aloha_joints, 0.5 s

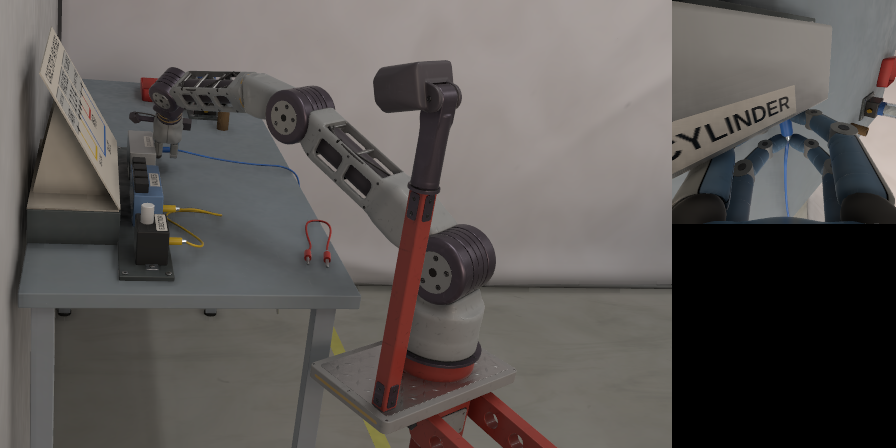R joints -12 61 42 -34 50 59, 1205 73 898, 56 -32 -77, 65 -41 64, 8, tips 18 -12 146, 18 13 146, -18 13 147, -18 -4 147. Torso joints 283. Base. Camera -600 1148 1596, 68 -63 -38, -63 -76 13
[-0.202, 1.059, 0.740, -0.586, 0.871, 1.028, 0.07, 0.018, -0.012, 0.146, 0.018, 0.013, 0.146, -0.018, 0.013, 0.147, -0.018, -0.004, 0.147, 0.283, 0.000, 0.000, 0.000]

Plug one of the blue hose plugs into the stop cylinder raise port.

[-0.192, 1.035, 0.788, -0.594, 0.851, 1.012, 0.16, 0.019, -0.019, 0.147, 0.018, 0.019, 0.147, -0.018, 0.018, 0.146, -0.018, -0.020, 0.146, 0.283, 0.000, 0.000, 0.001]
